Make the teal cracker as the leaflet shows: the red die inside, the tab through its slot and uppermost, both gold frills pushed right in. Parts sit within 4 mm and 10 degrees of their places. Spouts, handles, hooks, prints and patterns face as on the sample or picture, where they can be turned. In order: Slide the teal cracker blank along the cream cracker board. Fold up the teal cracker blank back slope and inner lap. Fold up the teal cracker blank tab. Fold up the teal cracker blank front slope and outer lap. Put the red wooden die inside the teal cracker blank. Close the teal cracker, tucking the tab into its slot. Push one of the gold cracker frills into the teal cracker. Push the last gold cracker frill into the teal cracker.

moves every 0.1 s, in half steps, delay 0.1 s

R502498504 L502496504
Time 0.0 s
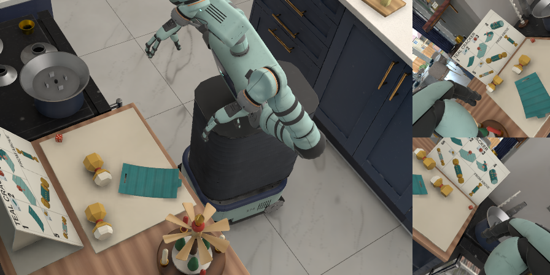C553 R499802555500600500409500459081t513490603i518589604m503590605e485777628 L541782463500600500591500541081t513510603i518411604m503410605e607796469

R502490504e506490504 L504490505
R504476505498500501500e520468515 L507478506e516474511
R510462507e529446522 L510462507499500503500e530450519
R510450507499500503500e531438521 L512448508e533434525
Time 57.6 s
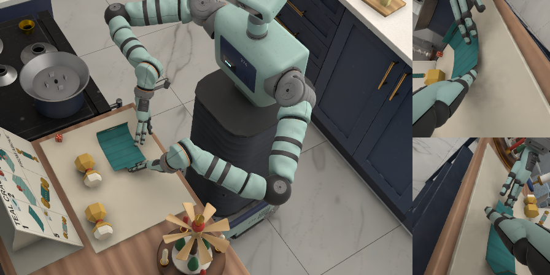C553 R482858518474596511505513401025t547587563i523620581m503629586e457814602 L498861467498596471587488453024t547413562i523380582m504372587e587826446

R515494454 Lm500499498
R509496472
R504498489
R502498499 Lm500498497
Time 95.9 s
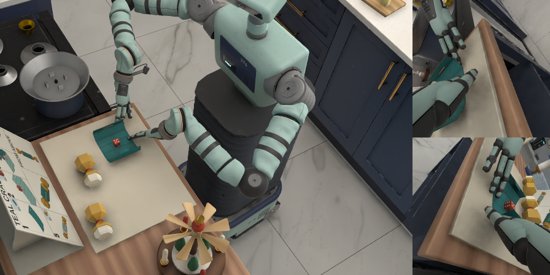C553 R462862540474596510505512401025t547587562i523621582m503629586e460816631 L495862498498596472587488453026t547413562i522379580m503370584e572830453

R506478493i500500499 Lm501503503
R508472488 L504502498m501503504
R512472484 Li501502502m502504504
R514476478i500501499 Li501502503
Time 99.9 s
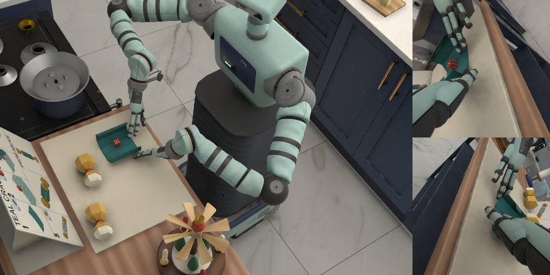C553 R474859531474596510505512401024t547587562i523620581m504629586e458818618 L501861480498596472587488453025t547413562i523378580m503371586e585827447

R503504501 L501498506
R503508501 L496498511
R503508501 L495498513
R502506504 L495498513
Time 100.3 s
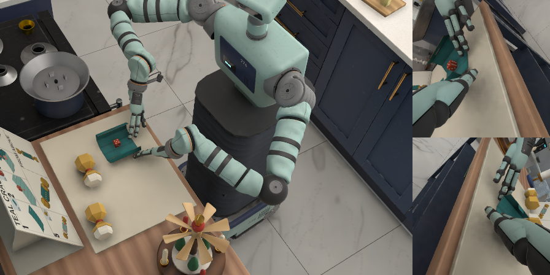C553 R474861531474596510506512401024t547587562i523620581m504629586e458819618 L500862481498596472587488453025t547413562i523378580m503371585e584827447

R500506504 L494498511
R501506506 L494498511m501500500
L496498511
L497498508
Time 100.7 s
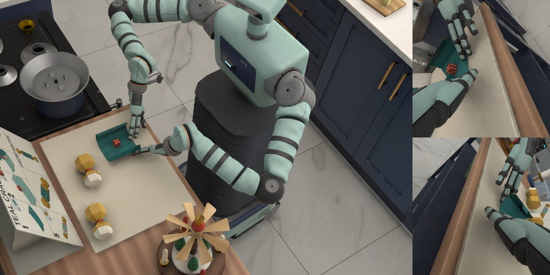C553 R474862532474596509506511401026t547587562i522621580m503631583e459820620 L499862484498596472587488453025t547413562i523378580m503371585e582828448

R501502502i500499501 L497488508
Rm501497503 L498478510
Ri500499502m502497503 L495474513i500501501
Rm502496504 L490472517
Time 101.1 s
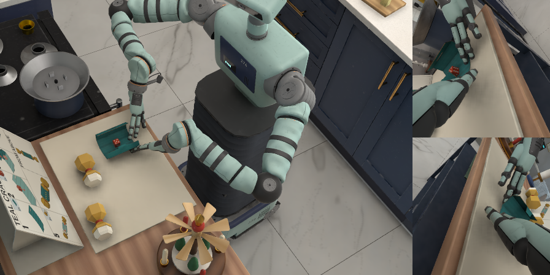C553 R474863532474596509506511401026t547587562i522621580m503631583e459820620 L498859485498596472587488453025t547413562i522379581m504371585e579826448

Ri500498502 L487476521i500500499
Ri501498503 L486484524i500499499
Ri501497503 L486490524
Ri501499502m503497503 L489494520i501499499
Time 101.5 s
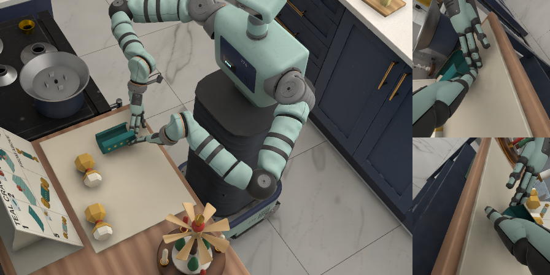C553 R474862532474596509506511401025t547587562i522621581m503630584e459820620 L495855490498596472587488453025t547413562i522379582m504371585e574824450

Ri501499501m503497504 Li501499499
Li501499498
Ri501498502 L507498495
Rm503496505 L510498487
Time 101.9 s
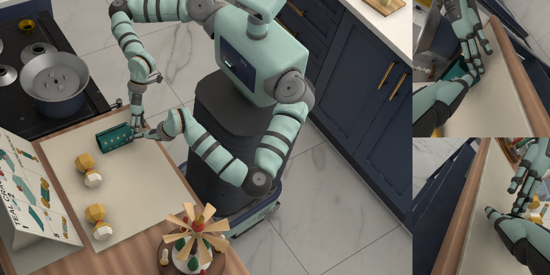C553 R474862532474596509506510401026t547587562i522621581m503630584e459820620 L494855492498596472587488453025t547413562i522379581m504371585e573823450

L512502484i501500499
R503500501m503495506 L514504483i501499498
R504494498 L513508481i501498496
R502488495m503496505 L512510482i500498497
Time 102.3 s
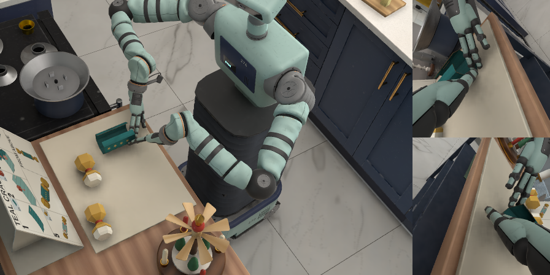C553 R474862531474596509506510401025t547587562i523620581m504629585e459820619 L496856488498596472587488453024t547413562i523381584m504371585e577824448

R503484497i500499500 L506502480
R505480502i500501499m502499501 L500492476
R513482514m499501499 L491482474
R520488531m498502497 L481474471
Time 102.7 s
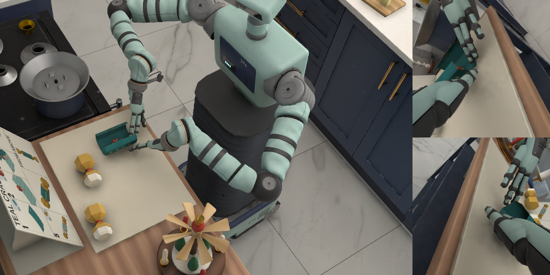C553 R475859531473596510506512401023t547587562i523620582m506626590e458817619 L497856483498596472587488453024t547413562i522381584m504371585e579823447

R509490551i499500500 L476472476e483492505
R493488564m499503497 L474476481
R470482561 L480482489
R446480546 L488486492
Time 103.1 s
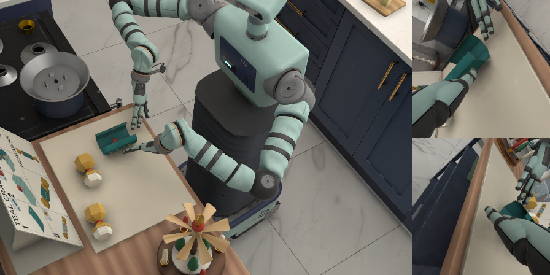C553 R475857543473596510506512401023t547587562i522620582m504627589e460812633 L491851477498596472587488453024t547413562i522381584m504371585e576821448

R432476504m499503497
R428472466 L499496498
R438480453m500502497
R448490457m500501499
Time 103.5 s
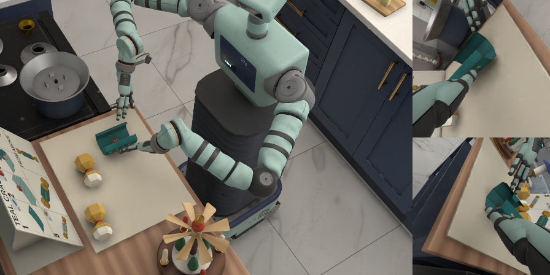C553 R460852542474596510506512401025t547587562i522620582m504629585e459809631 L490850477498596472587488453024t547413562i522381584m504371585e575821448

R463494470m500499500
R479494483m500499501
R492496492
hold
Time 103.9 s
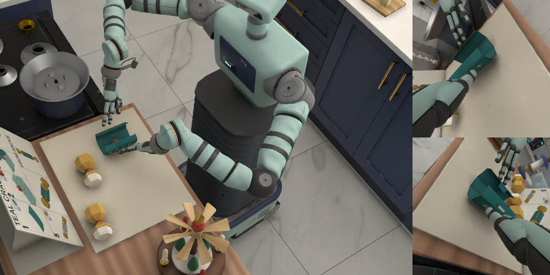C553 R452851536474596510506512401024t547587562i522620582m504629585e458810627 L490850477498596472587488453024t547413562i522381584m504371585e575820448

L503498501
hold
hold
R505496496 L499496507500498500500
R507496490 L496496515
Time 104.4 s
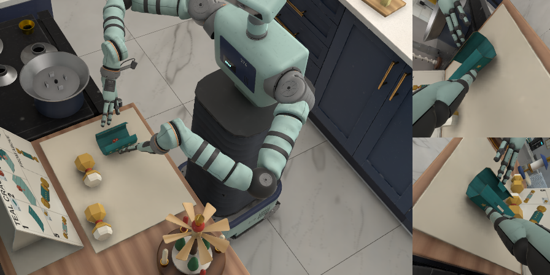C553 R452851535474596510506512401025t547587562i522620582m504629585e458810626 L490850477498596472587488453024t547413562i522381584m504371585e575820448

R508494488 L494496516
R510494487500498500500 L495496513
R512496488 L499496507
R512496488
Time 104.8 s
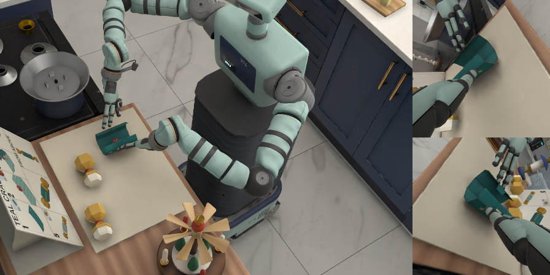C553 R454851532474596510507512401025t547587562i522620581m504629585e457810623 L488850480498596472588488453024t547413562i522381584m504371585e573820449

R512494488 L501496502
R510494489i501500500
R509496490
R508496492
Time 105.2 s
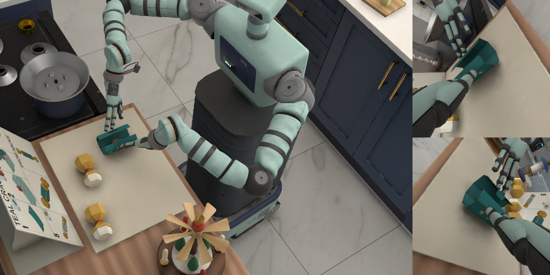C553 R456850530473596510507512401025t547587562i522620581m504629585e457810620 L488850480498596472588488453024t547413562i522381584m504371585e572820449

R505496496
hold
hold
R507498495 L502496504
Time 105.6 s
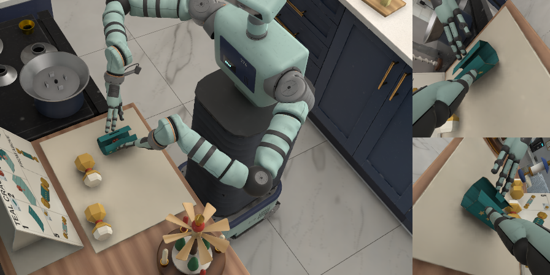C553 R456850529474596510507512401025t547587562i523620581m504629585e457811620 L488850480498596472588488453024t547413562i522381584m504371585e572820449

R510500489
R511500486 L501496502
R510502487 L501496502
R509502490 L502496504
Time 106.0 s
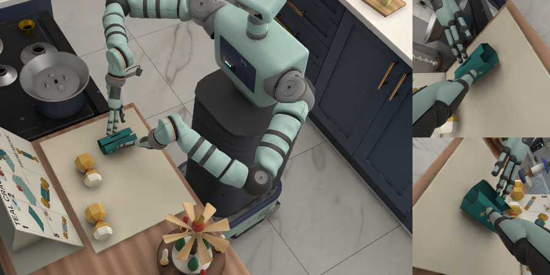C553 R458851526474596510507512401025t547587562i523620581m504629585e457811617 L488850480498596472588488453024t547413562i522381584m504371585e572820449

R508502494 L502496504
R505500498i499500500 L501496502
hold
hold
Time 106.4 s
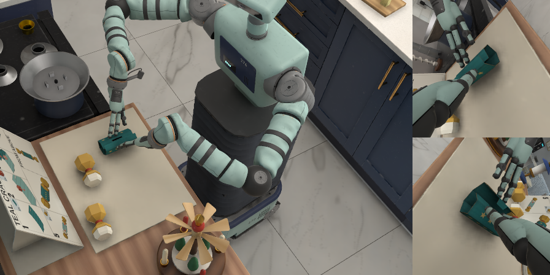C553 R459852525474596510507512401025t547587562i522620581m504629585e457812616 L487850481498596472588488453024t547413562i522381584m504371585e572820450

R503500501 L500492504
L497488508
L496490511
R501496502 L496496511
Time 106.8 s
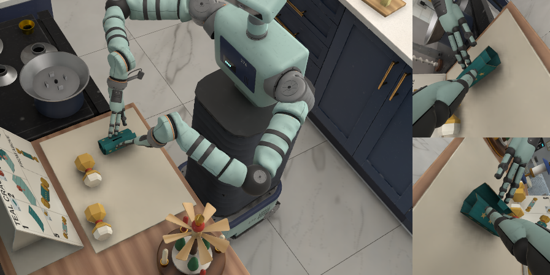C553 R459852525474596510507512401025t547587562i522621581m504629585e457812616 L487848482498596472588488453024t547413562i522381584m504371585e570819450

Ri501500500 L496498511
R501496502 L496498511
R501496502 L496498511
R501496502 L498498510
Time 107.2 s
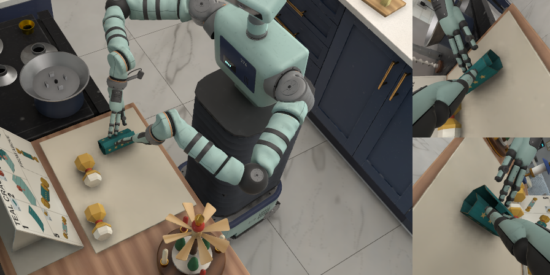C553 R459852525474596510507512401025t547587562i522621581m504629585e457812616 L485849484498596472588488454024t547413562i522381584m504371585e568819451

Li500498496
L501496502i500498496
R503496501
Li500500499
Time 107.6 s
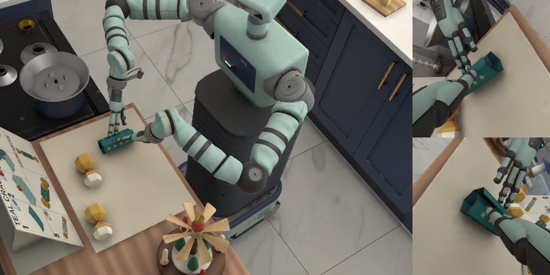C553 R459852525474596510507512401025t547587562i523621581m504629585e457812616 L485849485498596472588488453024t547413562i522381584m504371585e568819451

hold
Li501498498
R502496504
R500494504 L501498502
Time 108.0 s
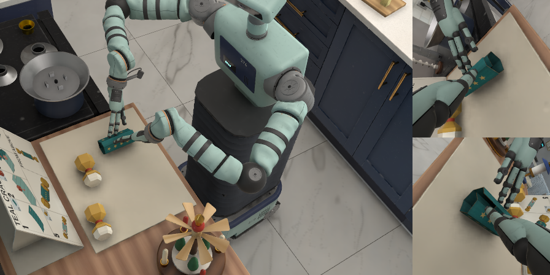C553 R459852525474596510507512401025t547587562i523621581m504629585e457812616 L485848485498596472588488453024t547413562i522381584m504371585e568819451

Li500498497
R501496502 L501496502i500498497
hold
Li500498498
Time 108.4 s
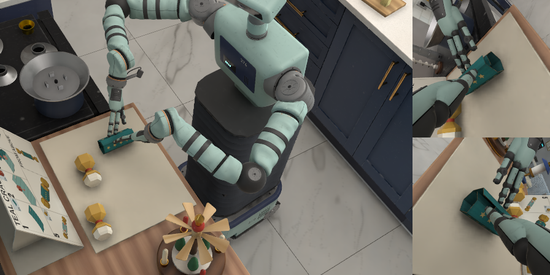C553 R458851526474596510507512401025t547587562i523621581m504629585e457811617 L485848485498596472588488453024t547413562i522380583m504371585e568819451

hold
R502498504
R500496504 Li500498498
R500496504
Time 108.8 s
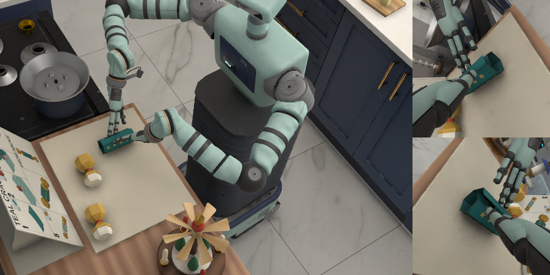C553 R458851526474596510507512401025t547587562i523621581m504629585e457811617 L485848485498596472588488453025t547413562i522379581m504371585e568819451

hold
hold
hold
L502498504
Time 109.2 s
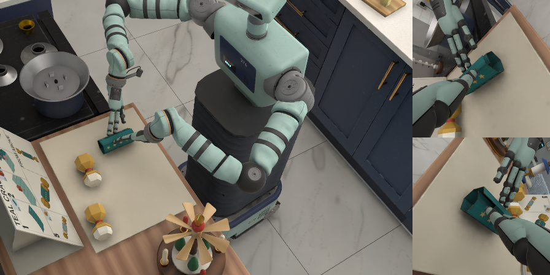C553 R458851526474596510507512401025t547587562i523621581m504629585e457811617 L485848485498596472588488453025t547413562i522378580m504371585e568819451

R501496502i500499501 L499498507
R499494503 L497500508i500501500
R499494503 L499500507
R502494504 L499500507
